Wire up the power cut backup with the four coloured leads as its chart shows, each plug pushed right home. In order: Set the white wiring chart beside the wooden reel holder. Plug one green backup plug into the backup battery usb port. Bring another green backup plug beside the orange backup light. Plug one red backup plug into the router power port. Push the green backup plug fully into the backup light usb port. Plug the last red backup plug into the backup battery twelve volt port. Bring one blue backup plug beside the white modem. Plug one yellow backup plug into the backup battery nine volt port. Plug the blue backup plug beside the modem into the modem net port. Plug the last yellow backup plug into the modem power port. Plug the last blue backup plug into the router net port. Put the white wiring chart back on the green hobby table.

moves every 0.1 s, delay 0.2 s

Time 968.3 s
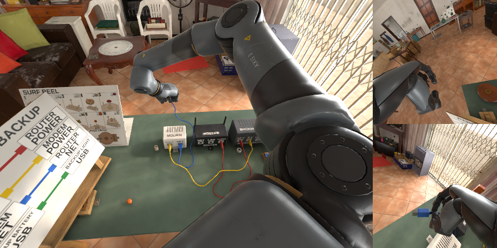C550 R485622392490597520591500542000t517535608i524550609m506544572r487540564e536533341 L362529259499599511591496541007t517470607i525438609m506456575r487460567e393512182 E465550

R518480470488513508500
R518483468489513509500
R518486466490513509500
R519489465490513509500
R519491464490513510500
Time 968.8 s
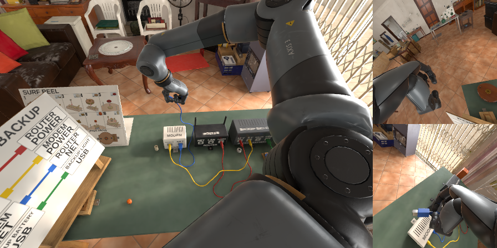C550 R493613375477597505596522518000t517535608i524550609m506544572r487540564e555527338 L361529259499599510591496541007t517470607i525438609m506456575r487460567e393512181 E465550

R518494464491513511500
R518497463492513512500
R519500462493513512500
R519503462493513512500
R518506463494513513500
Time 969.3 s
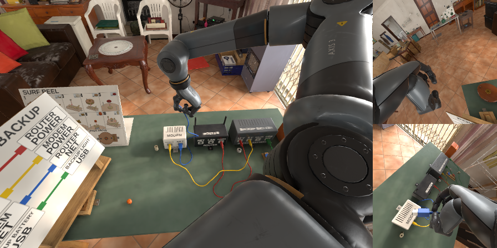C550 R502611356457591500590542492000t517535608i524550609m506544572r487540564e576527330 L361529259499599510591496541007t517470607i525438609m506456575r487460567e394512181 E465550

R519510463495513513500
R518513464496513513500
R517515465497513513500
R516519467498512514500
R516523470498512514500
